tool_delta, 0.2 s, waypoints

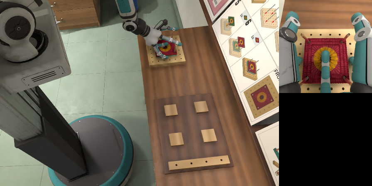R 88 893 848, 70 71 6, -52 57 -64, 97, tips 0 -92 146, 86 -28 147, 42 58 146, 3 -4 135, -69 -23 146. Camera 1755, -5 85 53, 100 6 0

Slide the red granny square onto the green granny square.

R506491489500500500499t500500500i499500500m500500500r500500500l500500500
